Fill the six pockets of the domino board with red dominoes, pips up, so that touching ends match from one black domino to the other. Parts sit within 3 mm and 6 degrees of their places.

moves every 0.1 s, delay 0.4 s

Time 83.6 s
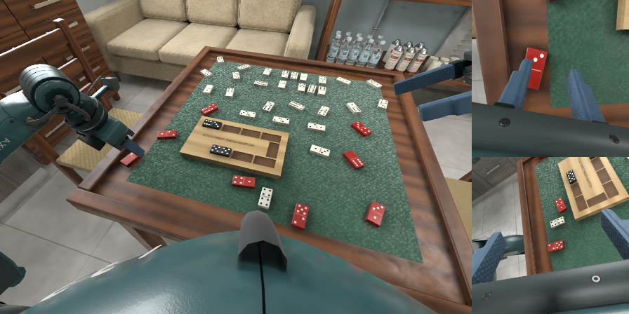C550 R562546317416553515534529589110e627562251 L433599341517595527584500446042e379571271 E505550

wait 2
L500506500500500499500
L500512501
L500513501
L501510500
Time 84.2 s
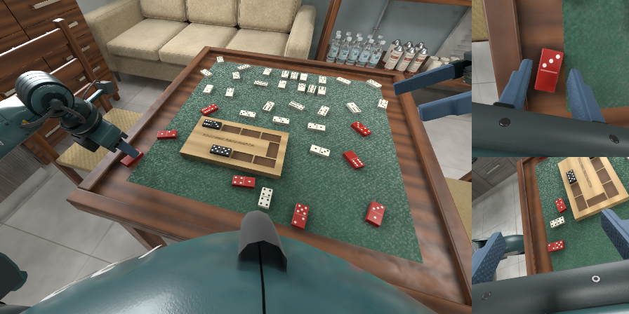C550 R562546317416553515534529589110e627562251 L430601343518595527584500445042e378570270 E505550

L500507499
L500504500
L500502500
hold
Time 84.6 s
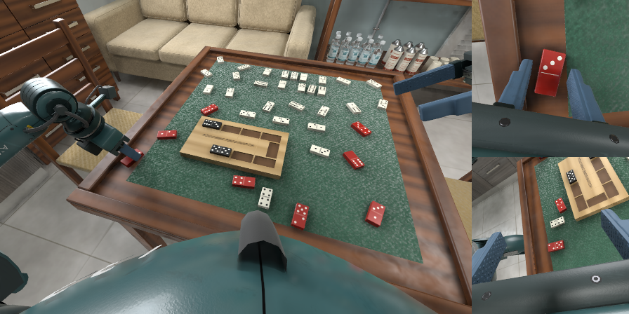C550 R562546317416553515534529589110e627562251 L431605343518594527584500445042e378571268 E505550

hold
L500500500500500500474
hold
hold
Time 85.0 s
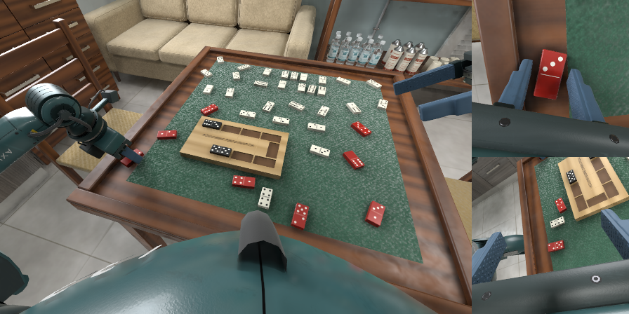C550 R562546317416553515534529589110e627562251 L431607343518594527584500445042e378571268 E505550

hold
hold
hold
L500492501500496500500
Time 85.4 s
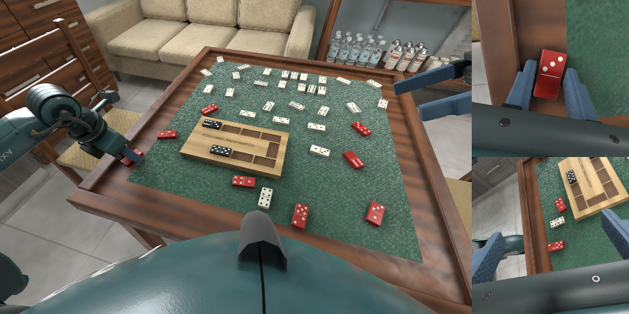C550 R562546317416553515534529589110e627562251 L431607343518594527584500445026e378571268 E505550

L501484504500492500500
L507479510500487499500
L512481514499483499500
L517484517499481499500e524513529
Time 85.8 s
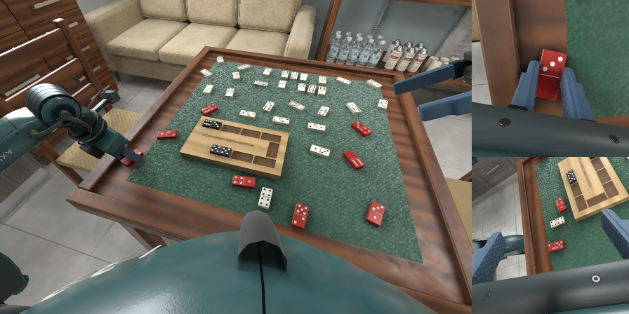C550 R562546317416553515534529589110e627562251 L431606343518594528585500447026e378571268 E505550

L520487518500481500500
L522490517500481500500
L523492516500481500500e523503528
L524493515501481499500e519494527
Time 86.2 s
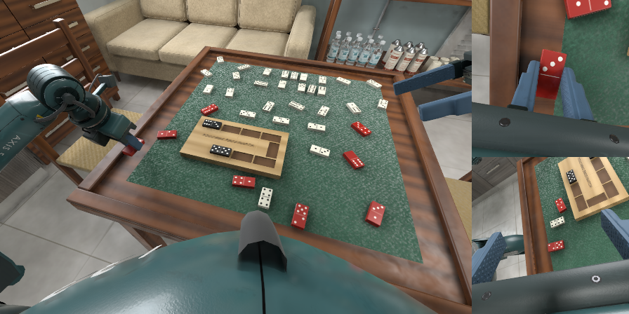C550 R562547317416553515534529589110e627562251 L435598348513594530594498467026e384574277 E505550

L524494515501481499500e516488526
L525495514501481499500e517486526
L525496513501481499500e518486525
L525496512501481499500e520485525
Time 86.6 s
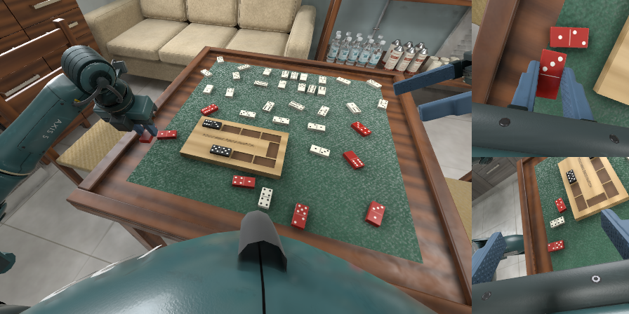C550 R562547317416553515534529589110e627562251 L446594356503594533600497498026e394576289 E505550

L526497512501481499500e521483524
L527498511501481499500e523482524
L526498511501481499500e524483522
L526498510500481499500e526482521
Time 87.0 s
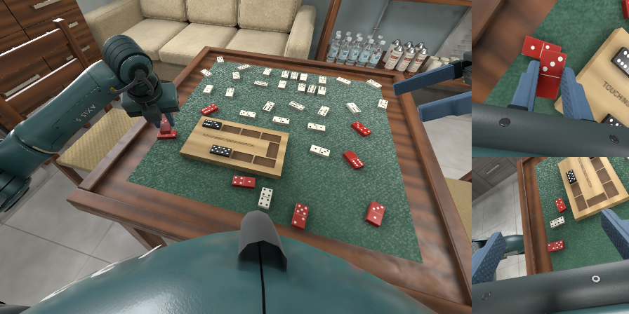C550 R562547317416553515534529589110e627562251 L455593360496594534597496522026e402570300 E505550

L527499509500481500500e527480520
L527499508501481500500e528480518
L527500508501481500500e529480516
L527500507501481499500e532482514
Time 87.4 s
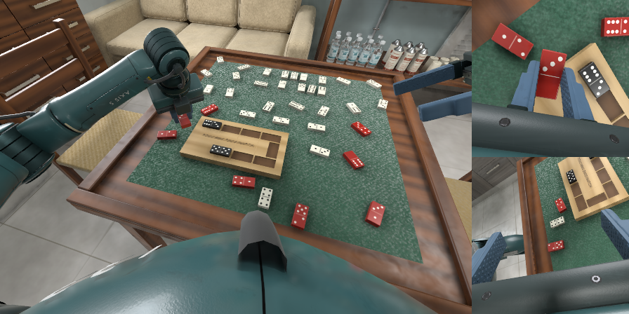C550 R562547317416553515534529589110e627562251 L466592365488594532587495548026e412562309 E505550

L528501506501481499500e535489511
L528502504502481500500e537490509
L528503503502481500500e537490507
L528504501501482500500
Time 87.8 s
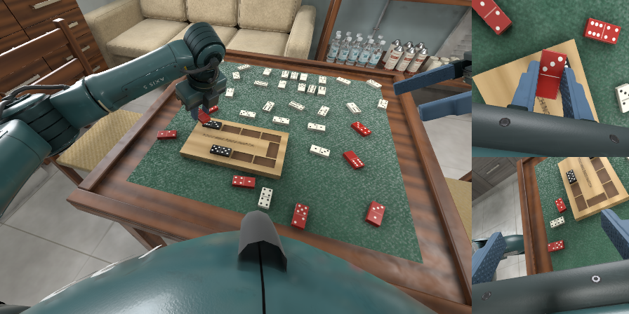C550 R562547317416553515534529589110e627562251 L478592369478594528568494573026e425554316 E505550

L527506498501482500500
L521510494501484500500
L514513492501487500500
L507510494500493500500
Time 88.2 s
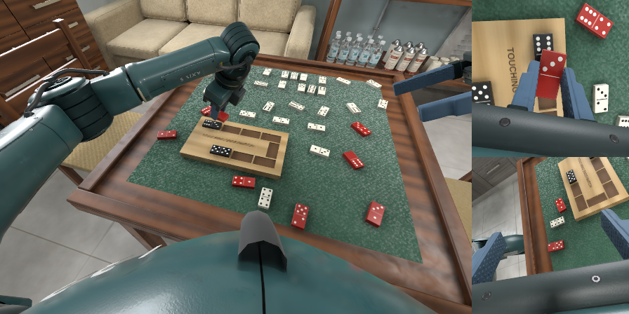C550 R562547317416553515534529589110e627562251 L489593370472593523548492587026e441551319 E505550

L502503498500497500500
hold
hold
hold
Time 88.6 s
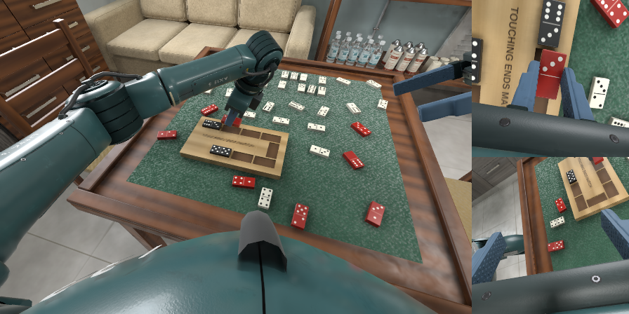C550 R562547317416553515534529589110e627562251 L495598367468593519531492595026e450553318 E505550

L498504500501500498500
L496508499502499497500
L497509499
L499508500
L501507500
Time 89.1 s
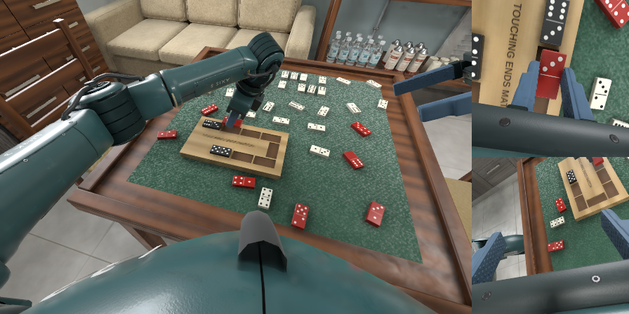C550 R562547317416553515534529589110e626562251 L495598367469593519530491595026e449553318 E505550

L500506499
L501504498
L501503498499500500500
L501504499494500499500
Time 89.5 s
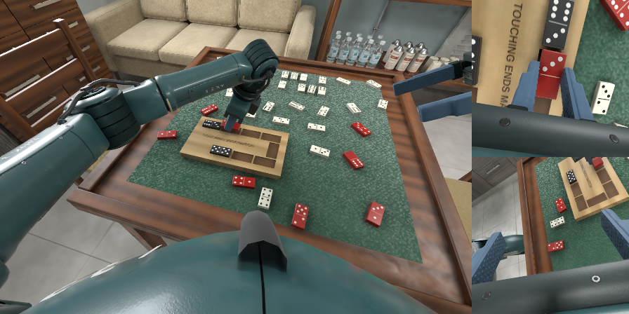C550 R562547317416553515534529589110e627562251 L494602367470593520529489595026e447555318 E505550

L500505500490500498500
L500503500492500499500
hold
hold
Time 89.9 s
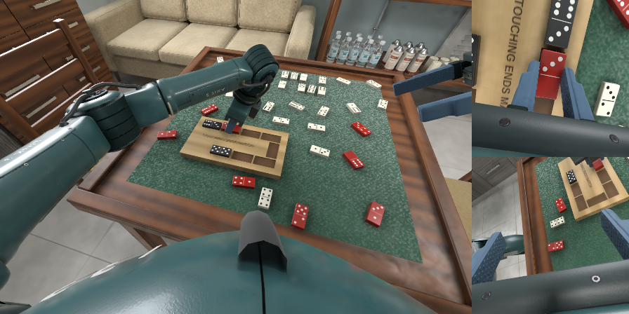C550 R562547317416553515534529589110e627562251 L494603367471594517529492595026e448556317 E505550

L500500500500500500500
hold
hold
hold
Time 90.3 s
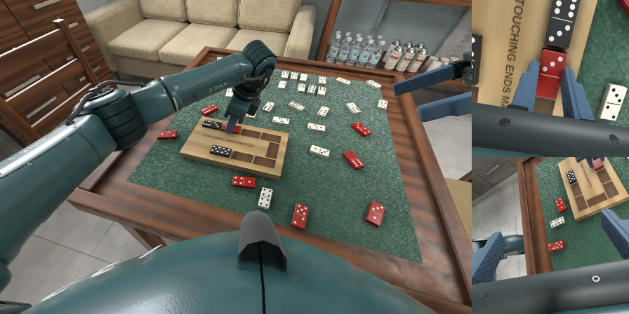C550 R562547317416553515534529589110e627562251 L494604367471595511529498596026e450555317 E505550

L500500500500500500515
L500500500500500500506
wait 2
L500500500500500500509
L499495501500503499500
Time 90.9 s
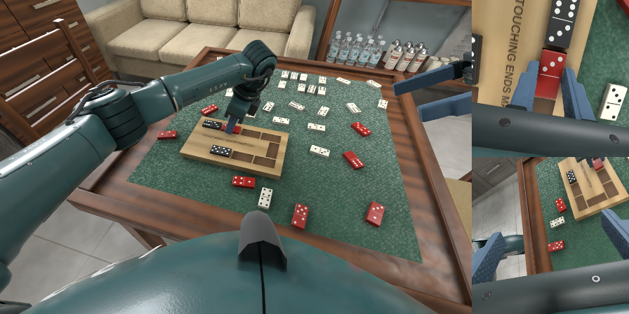C550 R562547317416553515534529589110e627562251 L494604367471595510529498596032e450555317 E505550

L499489502500507499500
L498487505500513500500
L497490507500517501500
L495494509500519501500
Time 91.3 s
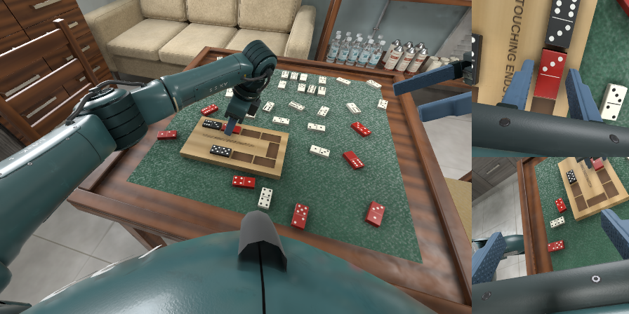C550 R562547317416553515534529589110e627562251 L494603367471595511531498595041e450555317 E505550

L494495510500520500500
L495497510500520500500
L494498510501520501500
L494499511501520501500
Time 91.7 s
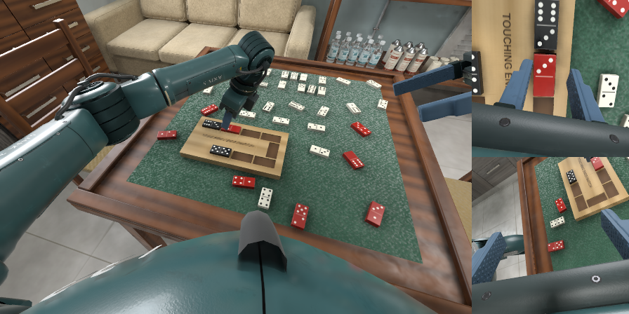C550 R562547317416553515534529589110e627562251 L493599370474595517551499586041e446552318 E505550

L494499511501519500500
L495500511501519500500
L495500510501520500500
L495500510501520500500
